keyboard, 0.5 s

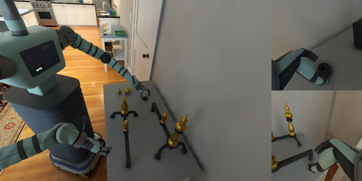R -111 602 290, 46 77 45, 70 0 -72, 44, tips 13 11 105, 18 67 106, 3 68 106. L 136 755 829, 16 96 -22, -92 6 -39, 63, tips 13 -1 104, 18 -77 106, 3 -77 106. Base. Camera 1552, 4 64 77, 100 -6 0

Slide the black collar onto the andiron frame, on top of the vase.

L> d3 f19 s4
